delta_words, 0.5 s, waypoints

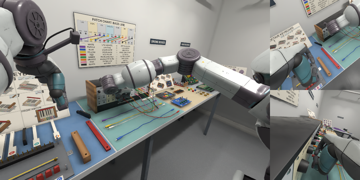R -56 389 790, -4 91 40, 76 -24 61, 0, tips 24 46 133, 27 69 136, 9 56 78. L -213 213 344, 25 96 -9, 49 -21 -85, 8, tips 24 -38 133, 26 -79 135, 9 -55 93. Base. Camera 450, 3 36 93, 100 -7 0

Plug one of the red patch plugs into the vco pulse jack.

R left 2 away 1 tipaway 0 open 1t502515492i503485491m500499502 L right 0 close 1t500500500i499499500m500500500 B500500500
